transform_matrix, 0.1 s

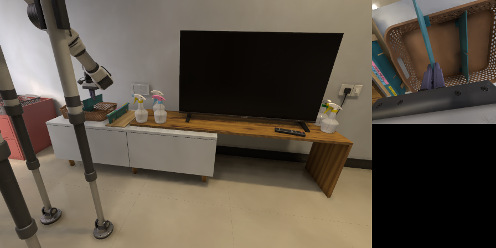R 694 247 551, 0 1 -100, -8 100 1, 2. Base. Camera -436 -726 905, 90 21 -38, 23 -97 3
matrix: -0.997 -0.077 -0.001 0.694 -0.077 0.997 0.006 0.247 0.001 0.006 -1.000 0.551; gripper: 0.002
base: 0.000 0.000 0.000

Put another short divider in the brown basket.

matrix: -0.997 -0.077 0.001 0.709 -0.077 0.997 0.007 0.246 -0.002 0.007 -1.000 0.522; gripper: 0.000
